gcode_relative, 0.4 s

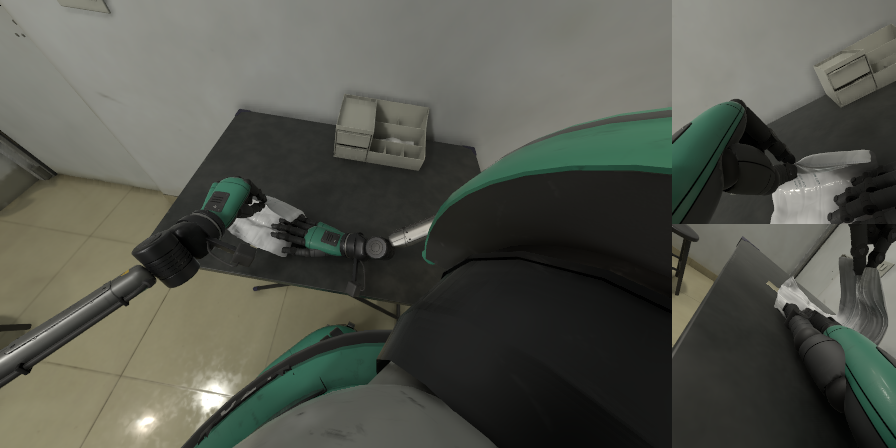R 356 -172 715, 37 24 -90, 75 50 44, 30, tips 55 104 74, 27 144 97, 4 154 102, -18 145 97, -40 123 86. L 448 -123 871, 26 -53 -81, -61 56 -56, 0, tips 13 -41 125, 16 -53 126, 6 -45 63, -10 -43 56, -22 -42 51. Camera 116 -45 1275, 40 -38 -84, -59 -80 8

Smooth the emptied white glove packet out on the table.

T1 G91 G1 X0.0 Y0.1 Z0.0 A0.0 B0.0 C0.0 S29.0
T1 M100 (index) 0.0 -0.9 -0.5
T2 G91 G1 X-19.8 Y27.7 Z-23.5 A-7.0 B-5.1 C-0.6 S0.0
